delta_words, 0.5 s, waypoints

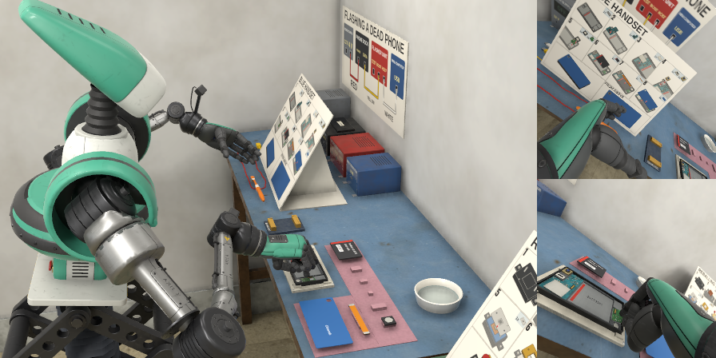R 51 807 1257, 40 92 6, 91 -40 13, 0, tips 21 44 80, 17 48 125, 6 44 75, -10 40 66, -22 39 60. L -101 699 1700, 52 42 -74, -69 -30 -66, 96, tips 15 12 123, 21 -106 124, 4 -106 125, -13 -107 122, -28 -104 102. Base. Camera 842, -2 42 91, 100 4 0

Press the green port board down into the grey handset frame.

R left 1 down 7 away 2 tipright 3t500500500i500500500m500500500r500500500l500500500 L right 0t500500500m500500500 B500500500
